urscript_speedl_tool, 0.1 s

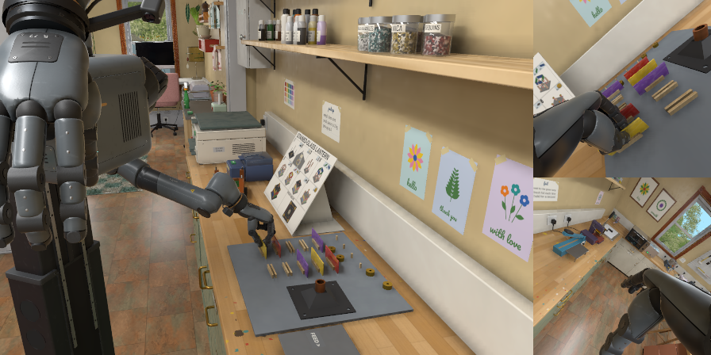R -161 130 333, -1 100 0, 19 1 -98, 96, tips 17 -13 122, 29 106 123, 6 107 125, -18 107 121. L -14 614 1178, 8 100 2, -97 8 -22, 0, tips 17 -39 123, 24 -53 124, 6 -53 124, -13 -40 60. Base. Camera 660, 0 32 95, 100 0 0

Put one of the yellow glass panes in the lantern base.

speedl(in_tool([0.000, 0.000, 0.000, 0.00, 0.00, 0.00]), a=5) # right
rq_move(0) # right
set_thumb([0.000, 0.000, 0.000]) # right
set_index([0.000, 0.000, 0.000]) # right
set_middle([0.000, 0.000, 0.000]) # right
set_ring([0.000, 0.000, 0.000]) # right
speedl(in_tool([-0.009, -0.015, -0.090, 0.00, 0.00, 0.00]), a=5) # left
rq_move(255) # left
set_thumb([0.000, 0.000, 0.000]) # left
set_index([0.000, 0.000, 0.000]) # left
set_middle([0.000, 0.000, 0.000]) # left
set_ring([0.000, 0.000, 0.000]) # left
set_base([0.000, 0.000, 0.00])
